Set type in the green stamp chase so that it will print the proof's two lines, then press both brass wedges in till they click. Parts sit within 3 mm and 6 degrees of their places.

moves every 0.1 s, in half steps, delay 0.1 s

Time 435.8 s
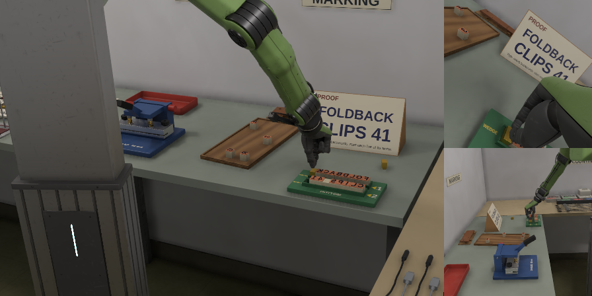C524 R546687639499600498549502587000t515537623i516558624m507543567r490541561e507578589

R500482500497498503500m500500503r500499505
Rm500500502
Rm500500502
Rm500500502
Rm500500502
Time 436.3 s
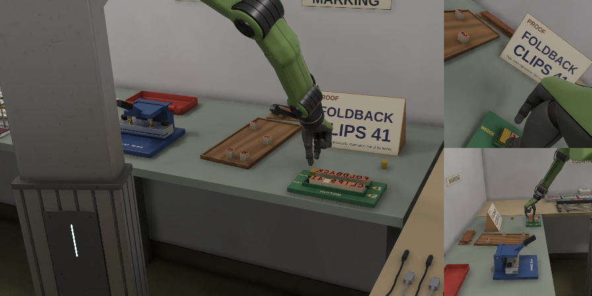C524 R546685639498600497548504587014t515526625i515567626m507543572r490540566e510575589

Rm500500502
R500506500501500498500t500499500i500501500
R500516500503502497500
R498524499503502495500
R498528499503502495500
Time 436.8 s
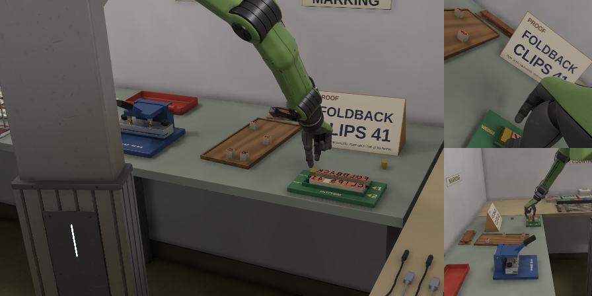C524 R546688639500600498549502587015t515525625i515568626m507543574r490540566e507579589

R498528499503502495500
R498528501503502495500
R498522501
R500512500
hold
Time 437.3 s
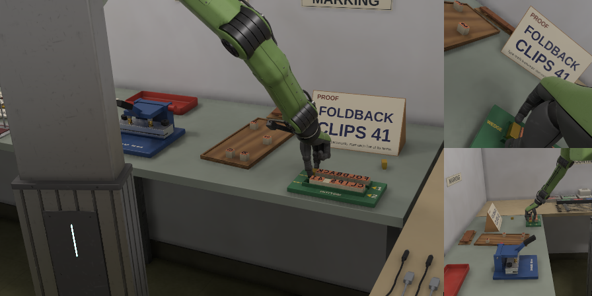C524 R546693639503600500550498586016t515525625i515568626m507543574r490540566e502586590

hold
Rt500506500i500494500
hold
Rt500506500i501493500
Rt500502499i501496499
Rt500502499m500500499r500500498
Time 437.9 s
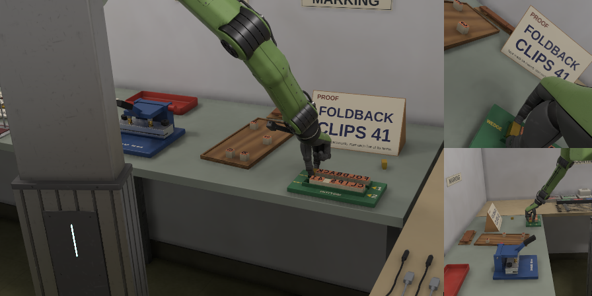C524 R546693639503600500550498586009t515530625i516564626m507543574r490540566e502586590

R498498501m500500498
R498496501i500497499m500500497r500501498
R500494500r500501498
R500494500
hold
hold
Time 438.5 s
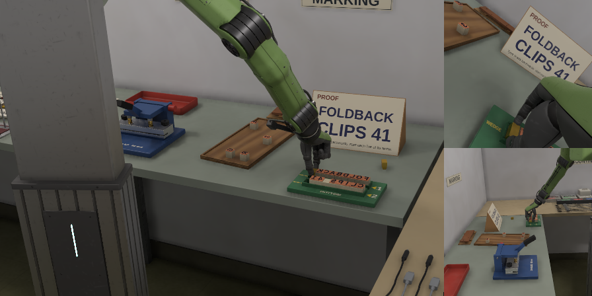C524 R546693639503600500550499586009t515529624i515564626m507543571r490541563e503585590

hold
Rt500501500i500499500
Rt499500500i500501500
Rt500498500i500502500
Rt500497500i500503500
Rt500497500i500503500
Rm500500501r500500501
Rm500500502r500499502
Rt501500500r500499503
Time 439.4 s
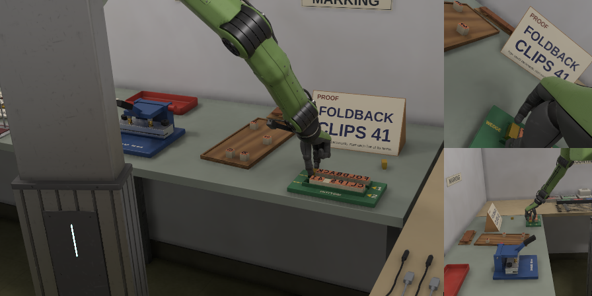C524 R546692639503600500550499586015t515526625i515567626m507543572r490541564e503585590

R500490500499500502500t501498500i500502500m499500502
R501472498500500506500
R511450505501496511500t500499500
R528432518503490511500m500500501
R547420533506484510500
R562414546508478508500
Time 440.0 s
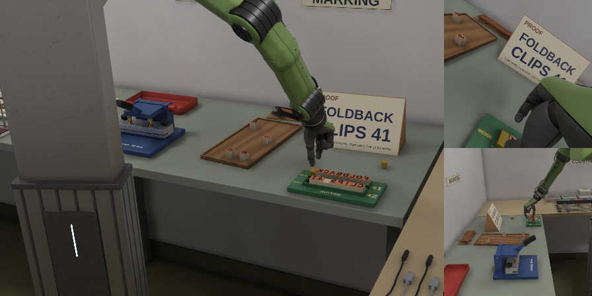C524 R550681641496600501546501589017t515524625i516569626m506543574r490540566e513572592

R571410550507476506500
R573406551505476503500
R569406550504476501500
R568402549504478501500
R566400547502480501500
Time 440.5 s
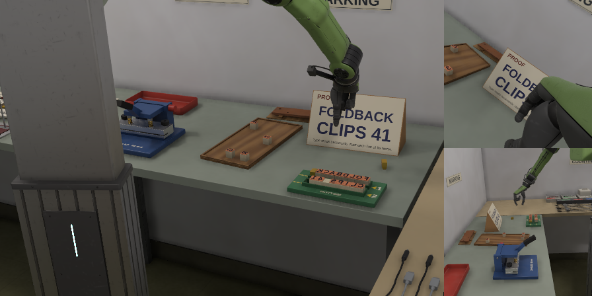C524 R567658654491600505526498596017t515524625i516569626m506543574r490540566e525557607

R564398546499480498500
R560398545499482496500
R556396544497484495500
R553396541498486493500
R547396540496486493500
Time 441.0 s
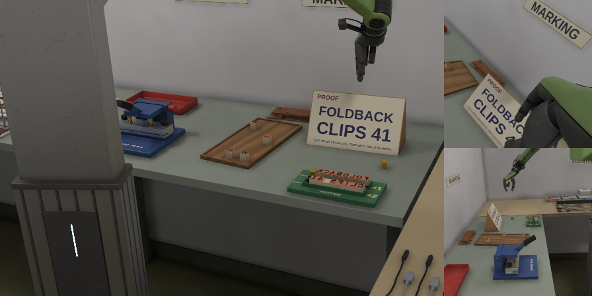C524 R582634665493600503512498599017t515524625i516569626m506543574r490540566e529547619

R541408534498490491500
R530426527498492493500
R518452517499496496500
hold
R502496501
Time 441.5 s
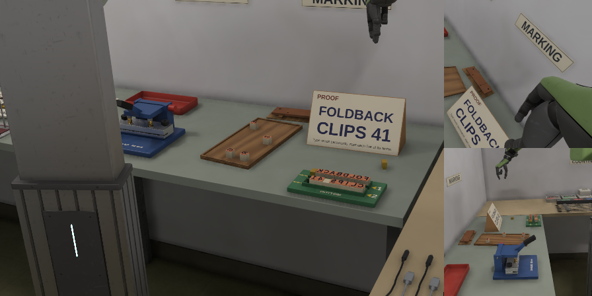C524 R592612673499600500503500600017t515524625i516569626m506543574r490540566e530539629

hold
hold
B500500495
B500500481
R501500498 B500500465
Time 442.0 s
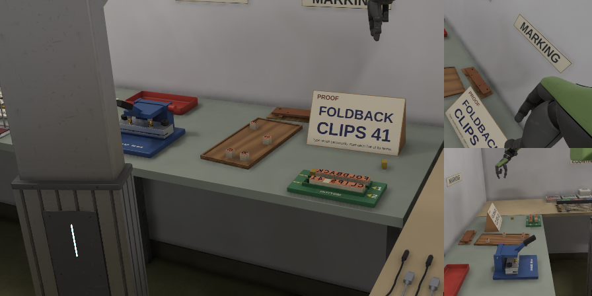C524 R592612672499600500504500600017t515524625i516569626m506543574r490540566e531539627

R502500494 B500500458
B500500466
hold
R498500508
hold
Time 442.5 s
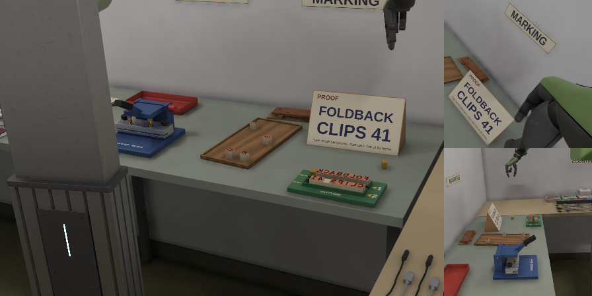C524 R597612650499600501515499599017t515524625i516569626m506543574r490540566e531539615

hold
hold
hold
hold
hold
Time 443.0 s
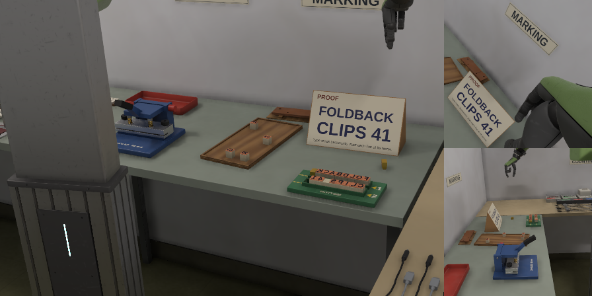C524 R597612652499600500514500599017t515524625i516569626m506543574r490540566e531539615

hold
hold
R500504500
R501512498
R500520500
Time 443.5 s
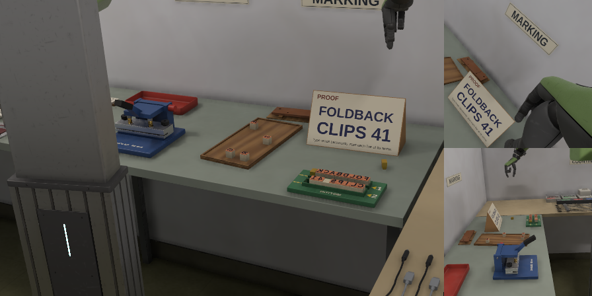C524 R596613652499600500514500599017t515524625i516569626m506543574r490540566e531540615

R499528502e500524500
R499536502e500534500
R500544500e500544500
R501550498e501548498
R500556500e499550498
